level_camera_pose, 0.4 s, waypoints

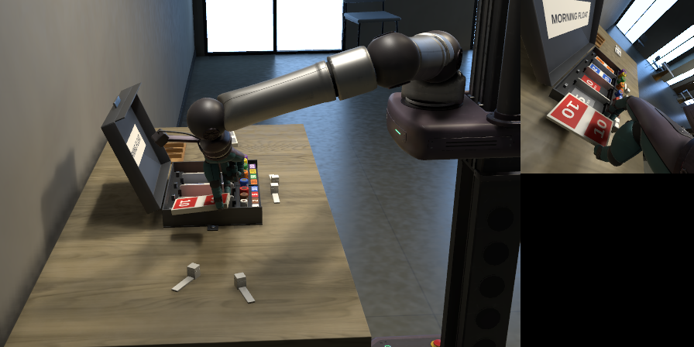R -90 584 1330, 9 100 -1, 7 0 100, 52, tips 15 14 124, 24 81 125, 7 81 125, -10 43 56, -22 42 51. Base. Camera 671, -1 37 93, 100 1 0
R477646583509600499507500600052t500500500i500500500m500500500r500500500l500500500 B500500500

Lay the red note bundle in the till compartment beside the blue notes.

R480639613529596501498500600038t502530493i499484498m500486497
